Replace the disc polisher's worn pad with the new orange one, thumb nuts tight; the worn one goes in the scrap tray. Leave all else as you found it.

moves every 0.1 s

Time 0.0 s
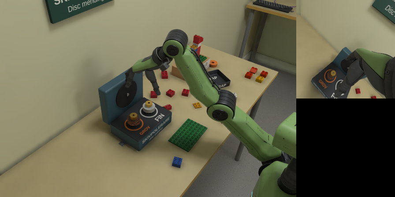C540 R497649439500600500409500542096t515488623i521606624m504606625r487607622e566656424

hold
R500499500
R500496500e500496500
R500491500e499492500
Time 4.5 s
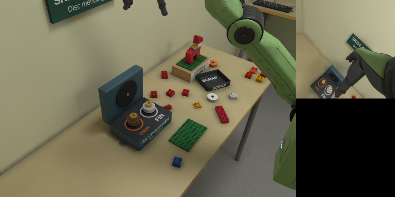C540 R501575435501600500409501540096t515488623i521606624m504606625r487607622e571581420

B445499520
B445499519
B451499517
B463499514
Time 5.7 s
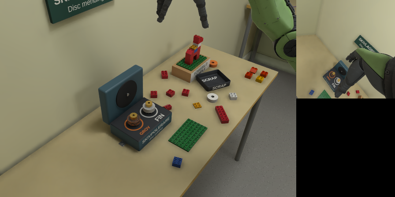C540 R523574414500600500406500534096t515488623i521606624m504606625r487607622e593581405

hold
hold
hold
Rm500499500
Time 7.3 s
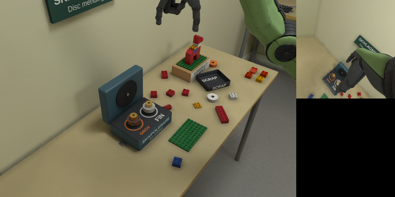C540 R519578416496600498406497535055t515499624i515594625m506544575r490540566e588587407

R474534515495504508500t500513500i500487500
R477538515495504508500t500513500i500487500
R482540515495504507500t500511500i500495500
R487543513495504507500t500503500i500495500
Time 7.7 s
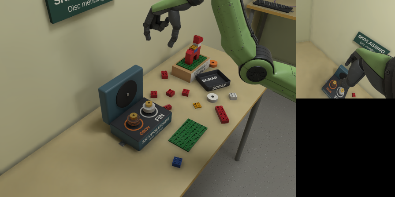C540 R508593422485598491409490541032t515514624i515579625m506544575r490540566e578609413

R491547513495504507500t500502500
R493551513496505506500t500499500i500498500
R494553513496505505500t500507499i500493499m500500498r500500499
R495554512496505504500t500502500i500498500m501500500r501500500
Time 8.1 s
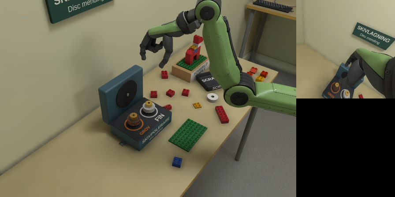C540 R505611427476596487413485547030t515515624i515576625m506544574r490540566e574636417

R495554512497504503500t500509499i500491499m500500499r500500499
R494555512498504502500t500499500i500503500m500500501r500500501
R492554512498504502500
R490554513498503501500
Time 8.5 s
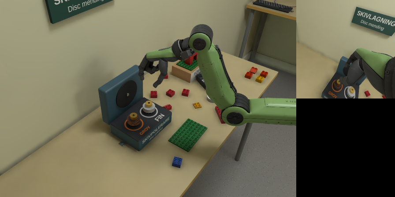C540 R502638433470594484417483553024t515520624i516574625m506543574r490540566e576658418

R488553513498503499500
R486553513499503499500
R485551513499502499500
R485548512499502499500
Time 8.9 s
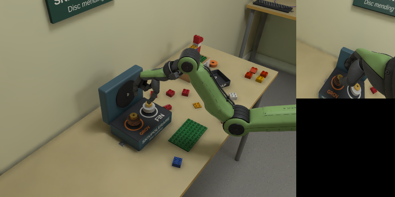C540 R496660438471594483419485557026t515518624i516576625m506544574r490540567e581670419

R488540510
R492528507500501500500
R496515505500501500500
R498506502
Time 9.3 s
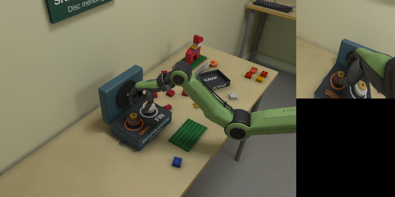C540 R492673441471594483420486559026t515518624i515576625m506544574r490540567e583675419

R499502501
hold
hold
hold
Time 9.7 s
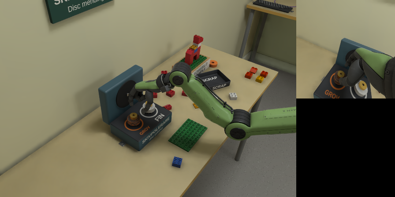C540 R492674442471594483420486559026t515518624i516576625m506544574r490540567e583675419

R497503500500499497500
R493507501499499494500
R490512502499498491500
R489516502499497490500
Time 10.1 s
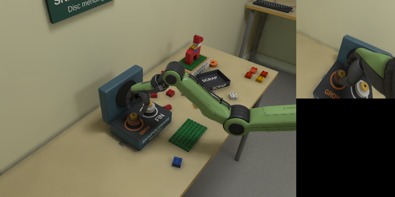C540 R489678442481596481418495557026t515518624i516576625m506544574r490540567e581670420

R491518502500497492500
R495517501500498496500t500504501i500497501
R498514501500500498500
R499510501t500505500i500496500
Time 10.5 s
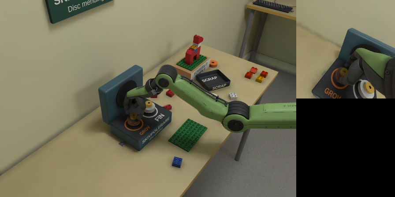C540 R488684442487597481417500555022t515521625i516573626m506543574r490540567e580666420

R500505500500500500500t500506500i500494500
hold
Rt500504500i500495500
Rt500499500i500494500
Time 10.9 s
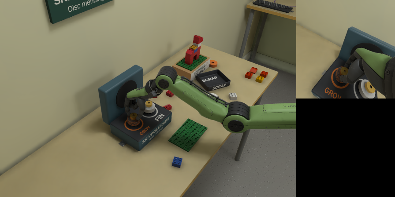C540 R488685442487597481417500555016t515525625i516568626m506543574r490540567e580667420

Ri500494500
Rt500506499i500496499r500500499
Rt501515496i501489496m500500497r500500497
R500500500502497499500t502521494i503482493
R499499500505493497500t502521494i503481493m500500497r500500497
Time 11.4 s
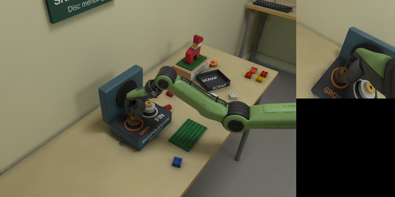C540 R488685442489598482415500553013t515527624i516565625m506544572r490540564e580666420

R499499499508489496500m500500497r500500497
R499499498509486496500m500500497r500500497
R499499498510485496500m500500497r500500497
R499499498509486496500m500500497r500501497
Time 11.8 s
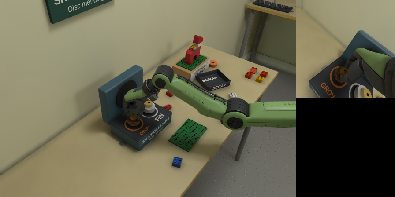C540 R487685442497600493407500537013t516527624i516565625m506544568r490540560e578662420

R499499499507489497500
R500499499505493499500t501516496i502486496m500500498
Rt500505499i500495499m500500501r500499501
Rt500499500i500501500
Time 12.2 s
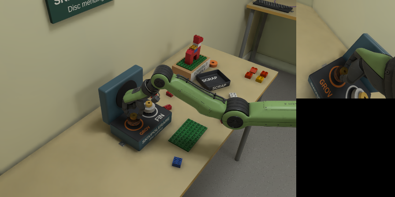C540 R487685442500600500404500526014t516526625i516567625m506544567r490540559e578661419

Rt500498500i500502500
R500500500t499497500i500503500
Rt500496500i500504500
Rt500492500i500508500m500500503r500500503
Rt500493500m500500505r500500505
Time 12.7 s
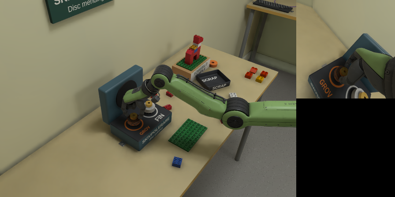C540 R487685442500600500404500526025t516519625i516574625m506544569r490540561e578661419

Ri499505500m500500505r500500505
hold
Rt499500500m500500502r500500502
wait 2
R501499503
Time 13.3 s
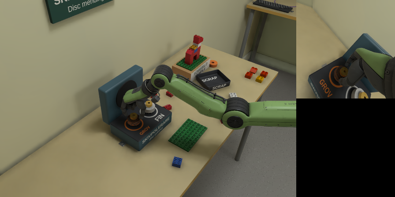C540 R487685442500600500404500527029t515517625i515577625m506544574r490540566e578661419

R502499507500501500500
hold
R500500502500501500500
R500500500
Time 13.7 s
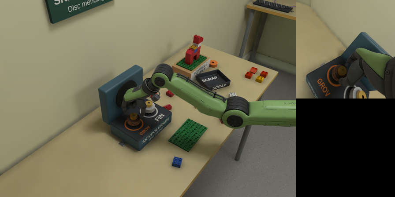C540 R488685444500600500404500528029t515517625i515577625m506544574r490540566e578661420

hold
hold
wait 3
R508500487500497500500
R516500475500495500500
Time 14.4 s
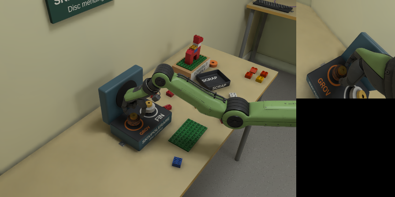C540 R488685444500600500404500528029t515517625i515577625m506544574r490540566e578663419

R521501477500495500500
R522500488500498499500
R523500501500501499500i500491500
R520501512500504499500i499490500
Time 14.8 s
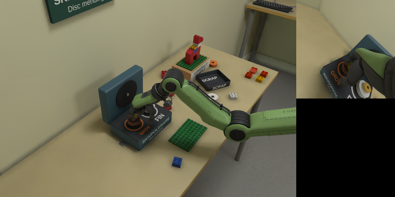C540 R496685435499600500402499522031t515517625i516582626m506544574r490540566e582674416

R510501520500506499500i498493499
R499501521500506499500
R488500515i499502500
R481500508500501500500
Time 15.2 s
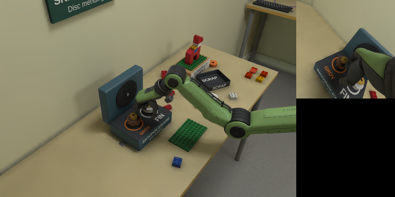C540 R498685443500600500404500529026t515517625i515571625m506544574r490540566e582673420

R479500498500499500500i500506501
R481500489500497500500i500508501
R489500480500495500500i501505500
R499500477501494500500i502500500
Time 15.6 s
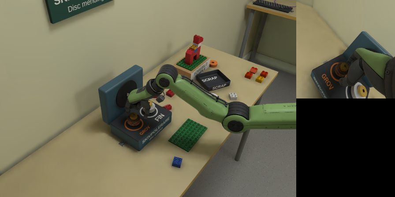C540 R491685441500600500403500526032t515517625i513583625m506544574r490540566e579666419

R512500483i503495500
R520500491i502493500
R522501501500502500500i501491500
R519501511500504500500i499490500
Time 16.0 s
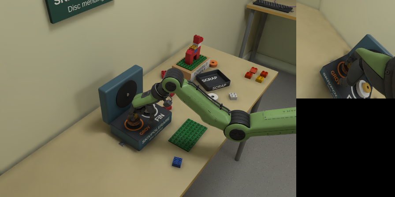C540 R497685436499600500403499523030t515517625i518580626m506544574r490540566e582674416

R511501519500505500500i499493500
R500501521500505499500i498498500
R488500516i498501499
R480500508
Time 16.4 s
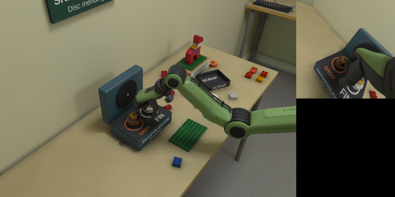C540 R498685443500600500404500529025t515517625i516570625m506544574r490540566e582673420

R479500498500499500500i499506500
R481500489500497501500i499508501
R489500480500495501500i500507501
R499500476500495500500i501501500
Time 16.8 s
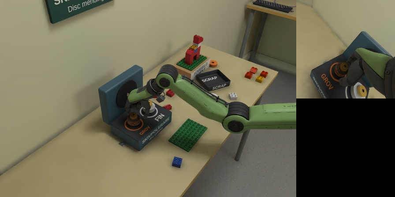C540 R491685441499600500403499526031t515517625i513582625m506544574r490540566e579667419

R512501481500496500500i502496500
R520501491i502493500
R523501502500501499500i501491500
R520501511500504499500i500489500
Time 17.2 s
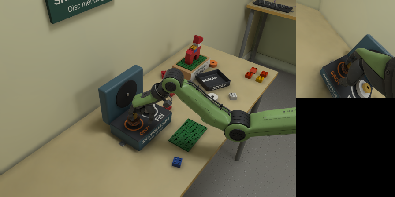C540 R497684436499600500403499523031t515517625i517581626m506544574r490540566e582674416

R511501520500505499500i499492500
R501501522500505500500i498498500
R489501516500504500500
R480501508i498504500
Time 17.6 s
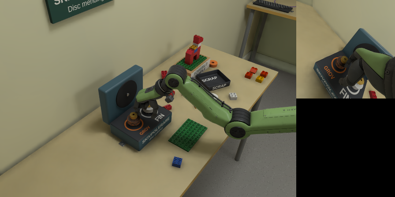C540 R499685443499600500404499529026t515517625i516572625m506544574r490540566e582673420

R473500503500499500500i499506500
R470500500i500508500
R480500498i500506500
R493500499i500503500
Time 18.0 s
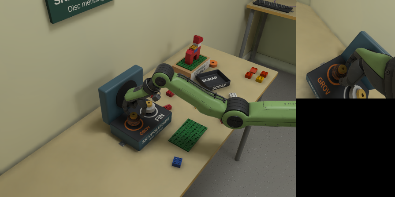C540 R488685444500600500404500528029t515517625i515578625m506544574r490540566e578661420

Ri500500501
hold
hold
hold
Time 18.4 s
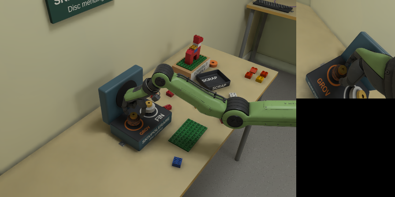C540 R488685444500600500404500528029t515517625i515578626m506544574r490540566e578661420

hold
hold
R507500486500497500500
R515500474500494500500
R521500477
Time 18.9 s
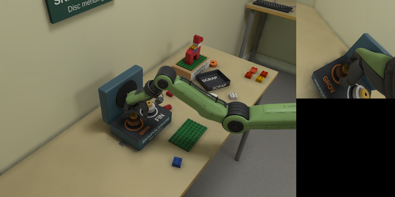C540 R490685441499600500403499525029t515517625i514578626m506544574r490540566e579667418

R522499489500498499500i501495499
R522500502500501499500i500491499
R520500512500504499500i499491499
R510500519500506499500i498495499
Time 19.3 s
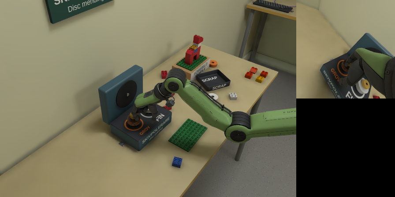C540 R498685436499600500403499523028t515517625i516576625m506544574r490540566e583675416

R499501521500506499500
R488501516i499502500
R481501509500501500500i499505501
R478501499500498500500i499508501
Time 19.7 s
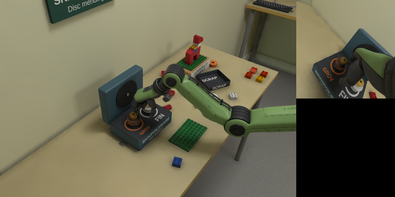C540 R498684444500600500404500529025t515517625i515570624m506544574r490540566e582671420

R480501490500497500500i500508501
R489501481500495500500i501503500
R500500479500495500500i502498500
R513500485500497500500i502496500
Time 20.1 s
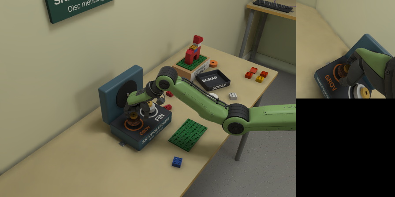C540 R492685438500600500403500524032t515517625i514583625m506544574r490540566e579667417

R520500493i501494500
R521500503500501500500i500493500
R518500511500503500500
R509501518500505500500
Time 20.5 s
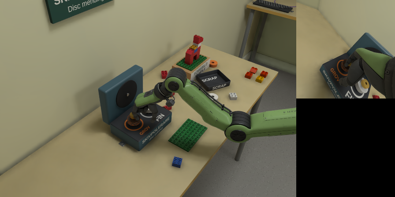C540 R499684437499600500403499524027t515517625i516574625m506544574r490540566e583675417

R499501520500505499500i498501500
R488501515i498503500
R479501509i499504500
R472501504i500506501
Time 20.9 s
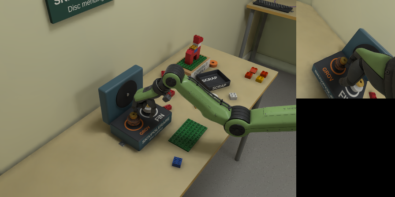C540 R498685444500600500404500529026t515517625i514572625m506544574r490540566e581670420

R470501500500499500500i500505501
R481500498i501503500
R493499500i501500500
R499499501
